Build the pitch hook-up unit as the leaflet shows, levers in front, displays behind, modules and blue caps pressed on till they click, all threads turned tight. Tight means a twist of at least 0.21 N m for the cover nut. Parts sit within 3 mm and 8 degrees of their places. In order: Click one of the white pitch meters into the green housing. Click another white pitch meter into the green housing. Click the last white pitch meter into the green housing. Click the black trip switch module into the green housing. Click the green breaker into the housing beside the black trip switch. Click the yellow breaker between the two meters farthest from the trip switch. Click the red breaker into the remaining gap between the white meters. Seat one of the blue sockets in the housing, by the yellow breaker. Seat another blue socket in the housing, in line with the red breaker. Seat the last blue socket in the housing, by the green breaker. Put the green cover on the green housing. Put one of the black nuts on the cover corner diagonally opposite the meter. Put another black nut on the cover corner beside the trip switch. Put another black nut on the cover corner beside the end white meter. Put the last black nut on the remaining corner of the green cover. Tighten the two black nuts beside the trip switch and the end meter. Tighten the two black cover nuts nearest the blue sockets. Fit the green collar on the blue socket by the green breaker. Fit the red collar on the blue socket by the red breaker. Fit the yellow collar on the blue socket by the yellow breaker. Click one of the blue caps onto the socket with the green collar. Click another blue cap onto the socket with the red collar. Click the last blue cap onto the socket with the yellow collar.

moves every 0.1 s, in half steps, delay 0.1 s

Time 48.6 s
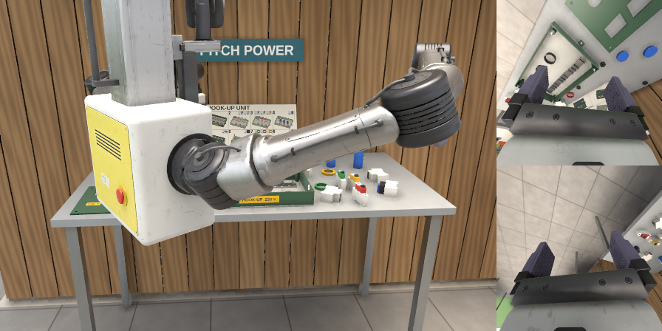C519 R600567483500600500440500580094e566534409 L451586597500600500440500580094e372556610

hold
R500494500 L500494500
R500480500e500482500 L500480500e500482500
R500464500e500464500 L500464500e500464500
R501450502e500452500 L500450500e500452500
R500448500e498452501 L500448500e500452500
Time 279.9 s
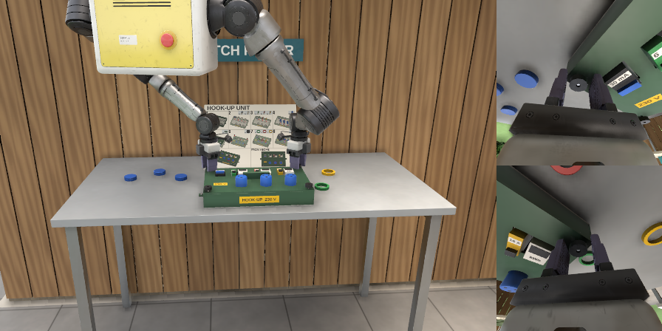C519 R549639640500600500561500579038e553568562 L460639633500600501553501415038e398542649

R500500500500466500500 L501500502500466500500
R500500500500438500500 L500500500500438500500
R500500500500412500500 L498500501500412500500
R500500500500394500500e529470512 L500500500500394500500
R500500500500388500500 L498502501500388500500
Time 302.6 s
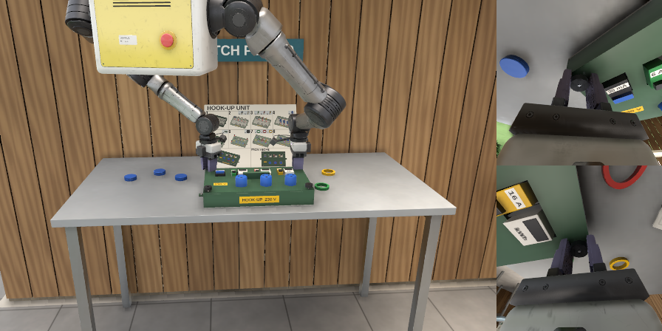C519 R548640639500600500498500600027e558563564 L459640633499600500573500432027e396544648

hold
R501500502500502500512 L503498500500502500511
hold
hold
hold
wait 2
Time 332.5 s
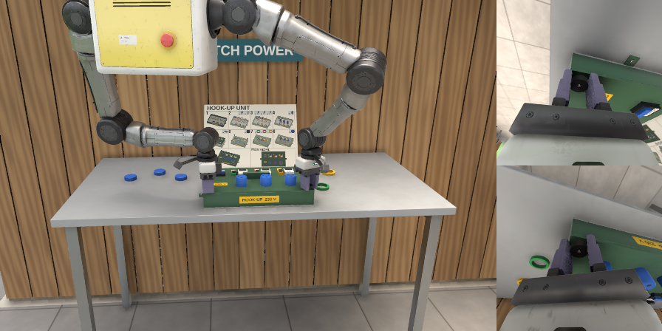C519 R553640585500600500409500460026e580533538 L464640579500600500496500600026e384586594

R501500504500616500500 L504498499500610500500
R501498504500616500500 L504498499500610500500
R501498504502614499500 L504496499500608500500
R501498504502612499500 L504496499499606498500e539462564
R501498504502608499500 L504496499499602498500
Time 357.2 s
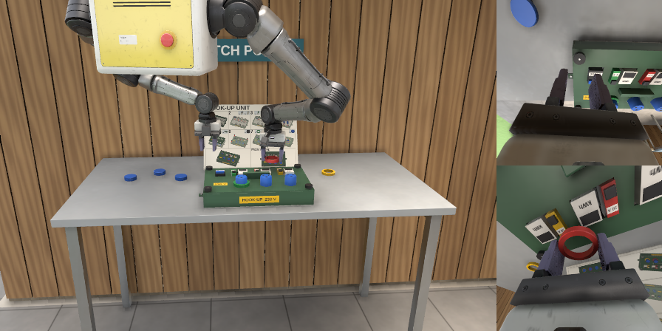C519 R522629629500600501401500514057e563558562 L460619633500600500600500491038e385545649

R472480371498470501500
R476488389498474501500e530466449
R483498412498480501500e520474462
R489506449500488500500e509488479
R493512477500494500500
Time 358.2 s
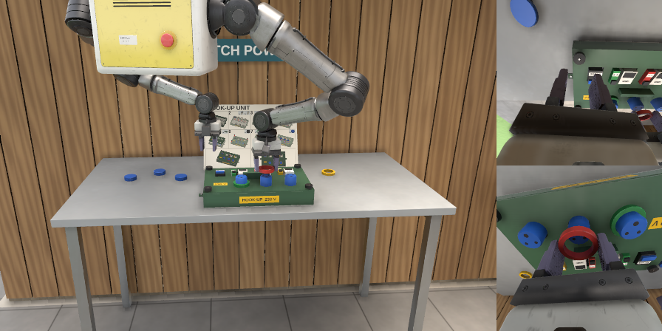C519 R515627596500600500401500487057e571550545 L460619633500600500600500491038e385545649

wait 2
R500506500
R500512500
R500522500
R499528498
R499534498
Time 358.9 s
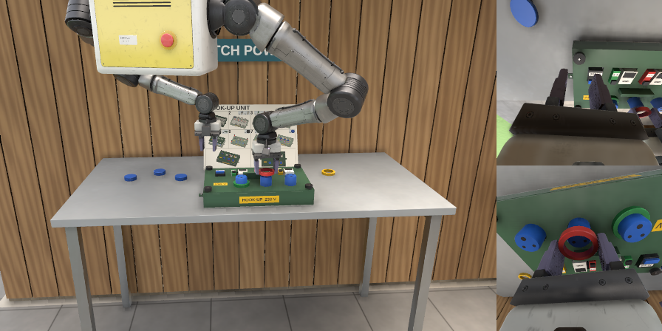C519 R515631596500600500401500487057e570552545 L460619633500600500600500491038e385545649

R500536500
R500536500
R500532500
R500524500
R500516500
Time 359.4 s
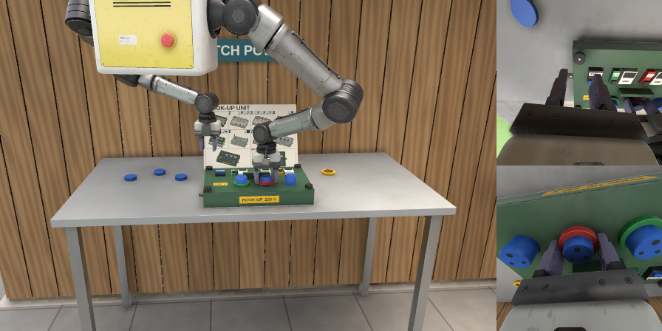C519 R515639596500600500401500487057e567556545 L460619633500600500600500491038e385545649

hold
hold
hold
R500502500500500500510
hold
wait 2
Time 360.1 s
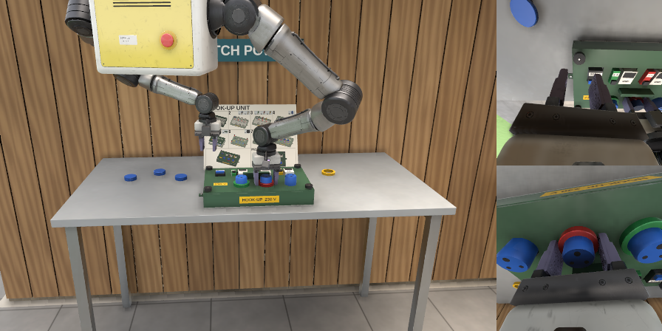C519 R515640596500600500401500487064e567556545 L460619633500600500600500491038e385545649

hold
hold
R499498498 L494500500
R499490498 L483500499
R500476500 L461500494
R501462502 L435500492
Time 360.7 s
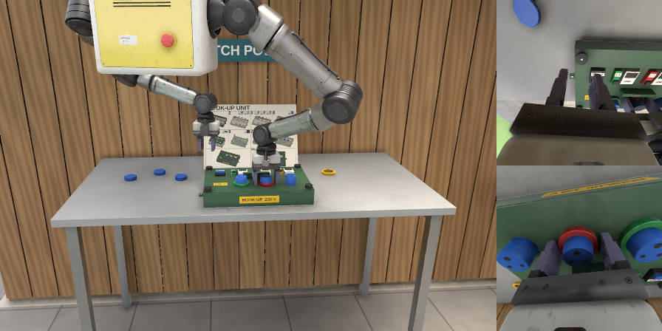C519 R515639596500600500401500487067e567556545 L457619633500600500600500491038e383545649

R500452500 L418500490e426488505
R500448500 L413500490e420486502
R500454500 L426500490e432488497
R500468500 L447500493e451492495
R500484500 L472500495500500500500e475496498
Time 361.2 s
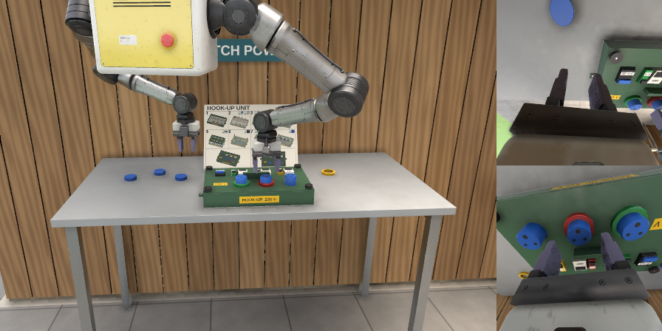C519 R514626596500600500401500487067e571550545 L437619630500600500600500491038e364542649

R501494502
R500498500
L501500502
hold
R500500500
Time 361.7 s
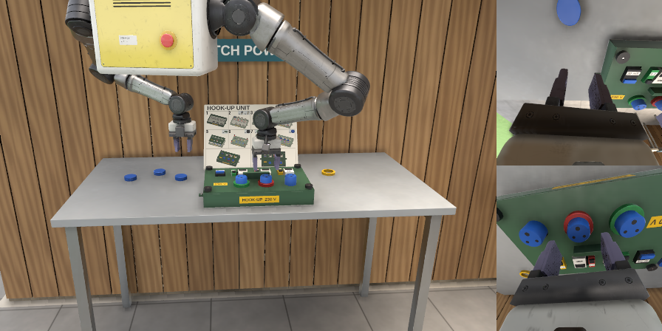C519 R515625596500600500401500487067e572550545 L436619630500600500600500491038e363542649

B501500500
B508502500
B521506501
B537510502
B549513502
B556515502
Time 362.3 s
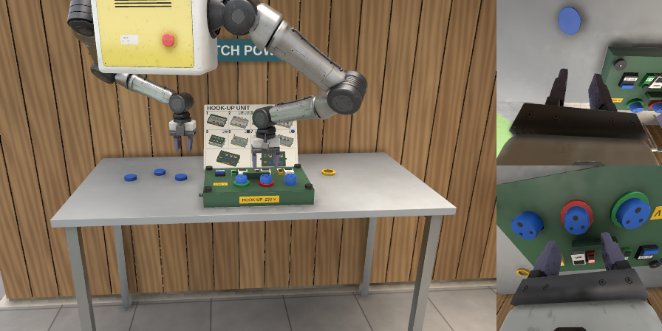C519 R514625603500600500401500487067e571550553 L435619637500600500600500492038e362542657

B558515502
B554514503
B546512502
B534508502
B519504501
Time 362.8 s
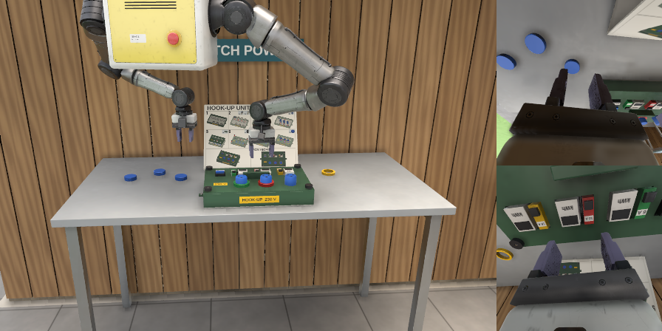C519 R511625636500600500401500486067e569550587 L432619669500600500600500493038e359542689

hold
hold
hold
hold
hold
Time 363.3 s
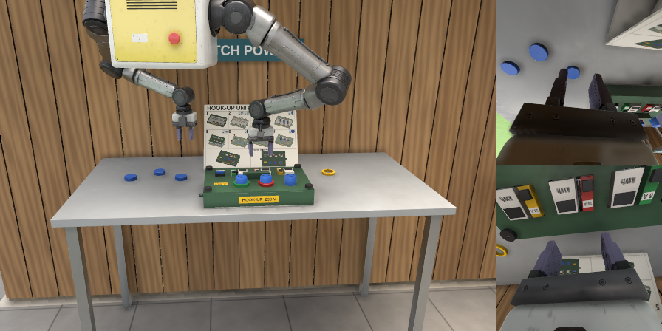C519 R511625638500600500401500486067e569550588 L432619671500600500600500493038e359542690

hold
hold
hold
R512502505
R530506511500500500505
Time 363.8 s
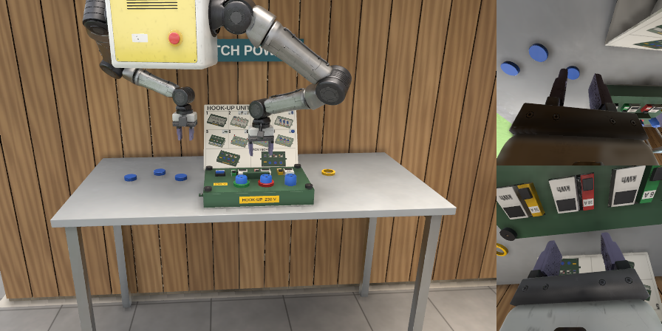C519 R511625638500600500401500486067e569550588 L432619671500600500600500493038e359542690

R561512522
R584516531
R603520538
R614522542
R618524544
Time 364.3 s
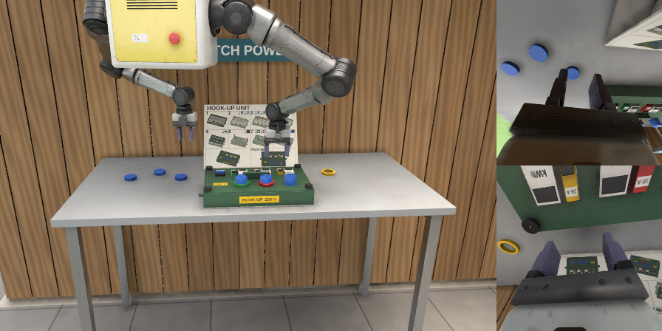C519 R530629645500600500401500486072e573543589 L432619672500600500600500493038e359542690

R620524545
R618524544500502500500
R618522544
R617522545
R616524544
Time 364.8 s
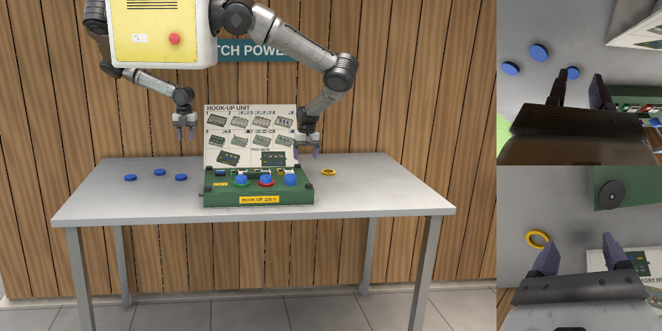C519 R561636657500600499401499487072e575540592 L432619671500600500600500493038e359542690

R607528540
R591532533
R563534525
R536534514
R515528505
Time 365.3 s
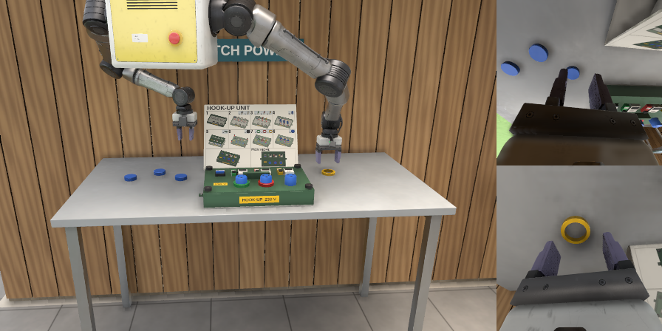C519 R585643665499600500401499487072e570546602 L432619672500600500600500493038e359542690

R504516502
R500506500
hold
hold
hold
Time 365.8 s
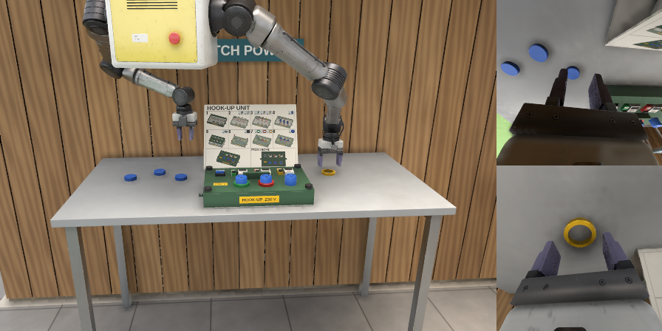C519 R586646666500600500401500487072e568549604 L432619671500600500600500493038e359542690

hold
R500508500
R499520498
R496534498
R496540498
R499534498
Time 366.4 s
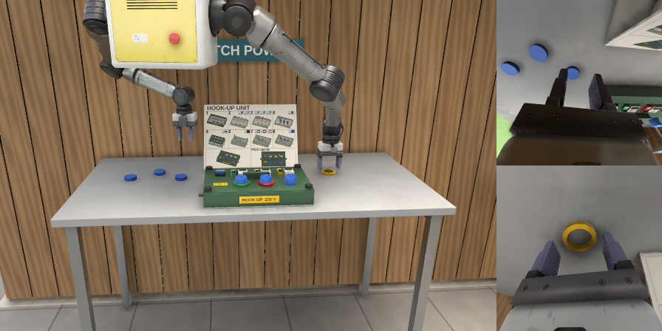C519 R585650665500600500401500487072e566551606 L432619671500600500600500493038e359542690

R500524500
hold
hold
hold
R502500499500502500460
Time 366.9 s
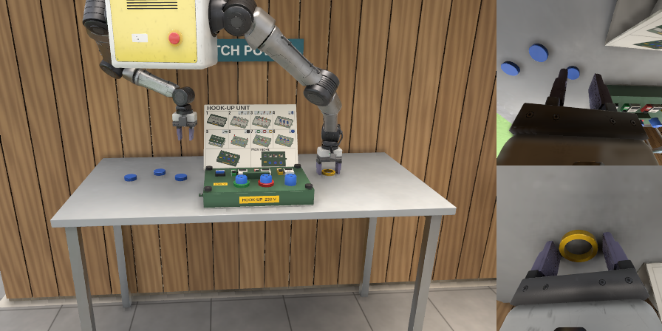C519 R585655665500600500401500487072e562555609 L432619671500600500600500493038e359542690

R500500500500502500460
R500500500500500500460
hold
hold
hold
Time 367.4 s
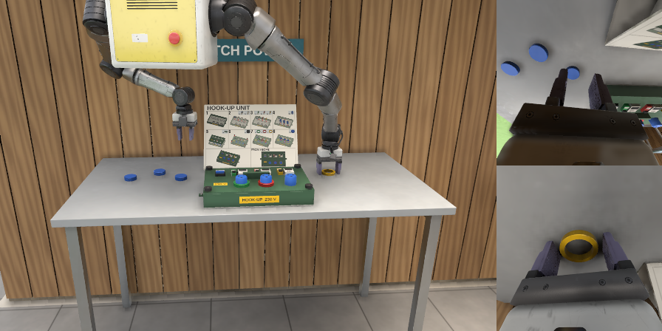C519 R585655665500600500401500487072e562555609 L432619671500600500600500493038e359542690

R500500500500500500460
R500500500500500500460
R500500500500500500490
R500500500500500500490
R500500500500500500490
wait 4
R500490500 L489506496
R500478500 L474512488500500500528
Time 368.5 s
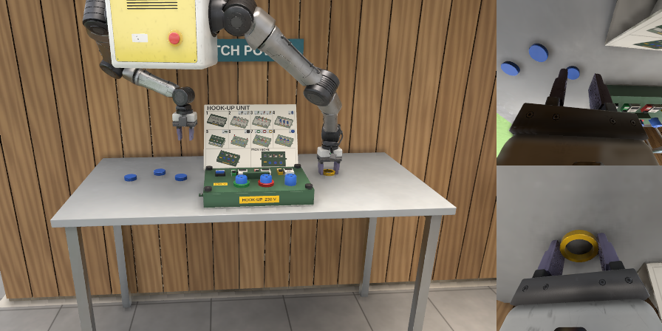C519 R585655665500600500401500487056e562555609 L432619671500600500600500493038e359542690

R502456499 L449524477500502500500
R497440497e541454471 L427536467
R490430485500498500500 L410546459500502500500
R478434468500494500500 L399550455500504500500
R461446441500488500500 L395552453
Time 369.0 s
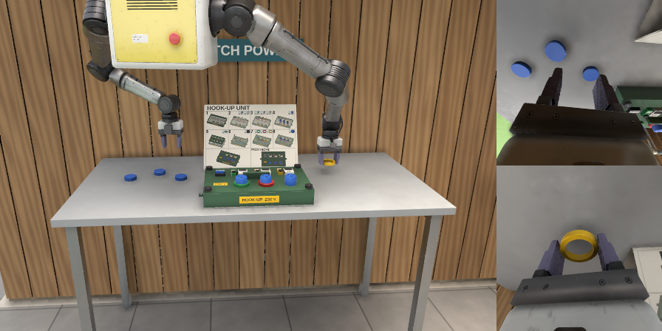C519 R584642664501600500401501486056e570546602 L415627664500600500600500491057e347544685

R446462420500482503500 L395552453500504500500
R434472404500478503500 L395550453
R430476399498478501500 L396550452500502500500
R428478396498478501500 L403546457500502500500
R428478396498478501500 L415542462500502500500
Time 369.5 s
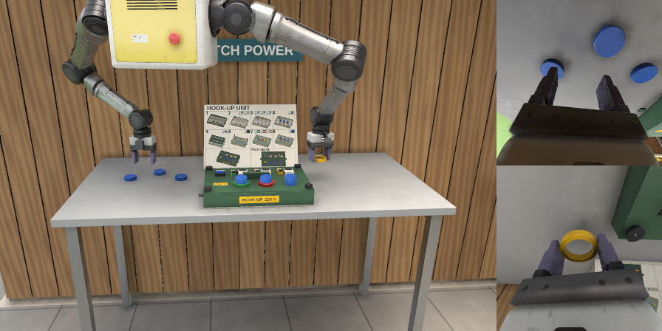C519 R569632642501600500405501470056e579530586 L388641652500600500599500488066e327545673

R428478393500478500500 L440530475500502500500e462500461
R428478396500476500500 L463518484e470504465
R428478396498476501500 L482508494
R429478398500478503500
R432480401498480501500
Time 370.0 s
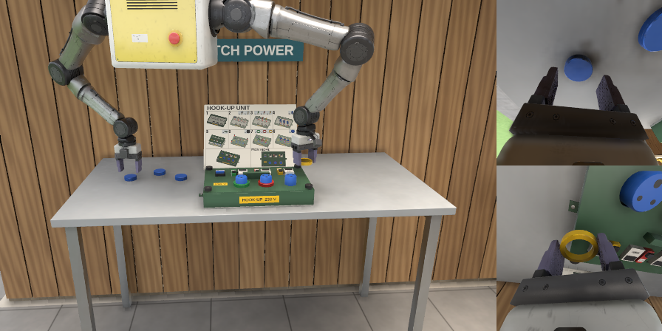C519 R548626612500600500414500450056e583515576 L376646647500600500599500487066e317546664

R438484411500480500500
R450496429500484500500
R466506450500490500500
R482512476
R494512492498498501500
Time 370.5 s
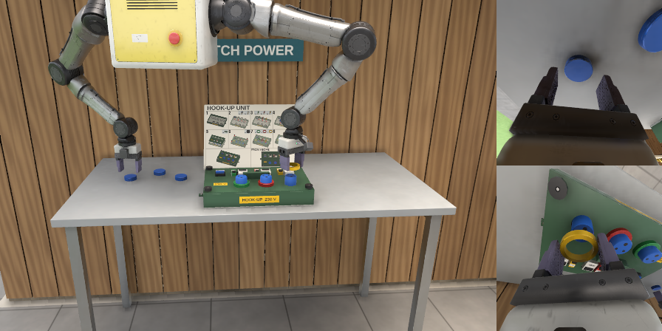C519 R537625596500600500420501440056e582515573 L376646647500600500599500487066e318546664

R502510499
hold
hold
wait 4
R500504500
R499508498
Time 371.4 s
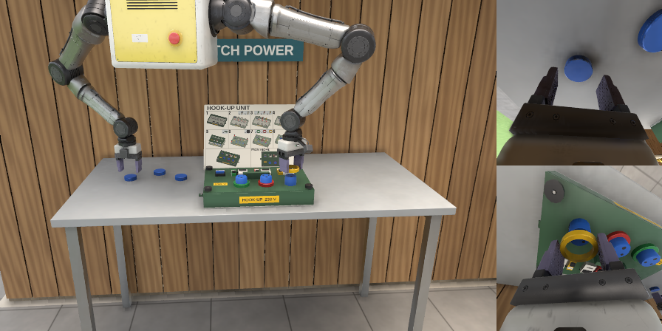C519 R537627596500600500420500439056e582516573 L376646647500600500599500487066e318546664

R499514498
R500522497502500499500
R502528499
R499530498
R500530500
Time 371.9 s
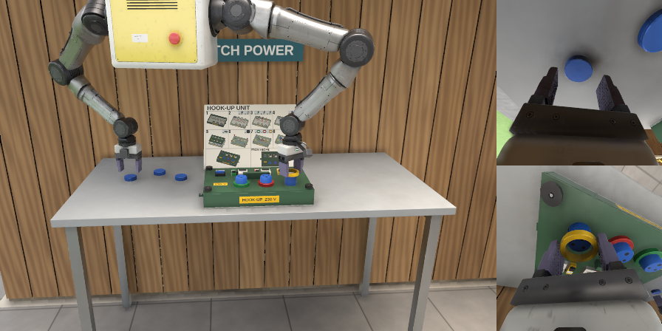C519 R537632596500600500420500440056e581521572 L376646647500600500599500487066e318546664

R500530500
R500528500
R500524500
R500518500
R500512500
